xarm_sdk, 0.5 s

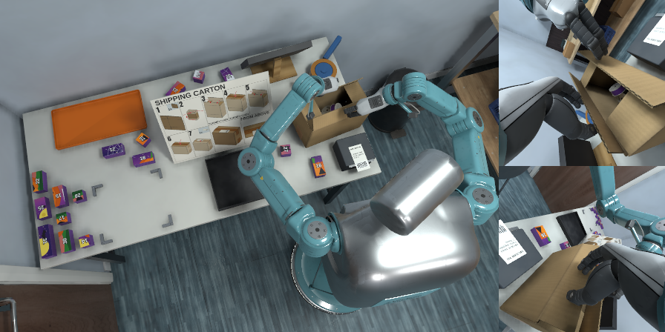R 495 -27 1027, 36 6 -93, -16 99 0, 46, tips 15 16 124, 21 78 125, 6 76 124. L 591 84 1032, 37 6 -93, -17 99 0, 48, tips 16 -15 124, 19 -78 125, 4 -78 125. Base. Camera 0 441 2226, 29 -5 -96, -19 -98 -1
right.set_servo_cartesian([494.8, -26.6, 1027.1, 179.9, 21.4, -170.5])
right.set_gripper_position(411)
right.move_thumb(14.8, 15.6, 124.4)
right.move_index(21.2, 77.7, 125.5)
right.move_middle(5.9, 76.2, 124.3)
left.set_servo_cartesian([590.8, 83.7, 1031.8, -179.7, 22.2, -170.0])
left.set_gripper_position(429)
left.move_thumb(15.6, -14.8, 124.5)
left.move_index(19.1, -78.0, 125.3)
left.move_middle(4.1, -78.5, 125.2)
base.move(0.0, 0.0, 0.0)

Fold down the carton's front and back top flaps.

right.set_servo_cartesian([521.4, -24.0, 1003.4, 180.1, 21.7, -171.0])
right.set_gripper_position(427)
right.move_thumb(14.6, 15.6, 124.4)
right.move_index(21.2, 77.1, 125.5)
right.move_middle(2.9, 80.3, 126.4)
left.set_servo_cartesian([565.2, 78.9, 1004.2, -180.1, 21.8, -171.0])
left.set_gripper_position(428)
left.move_thumb(15.4, -14.2, 124.4)
left.move_index(22.2, -78.7, 125.2)
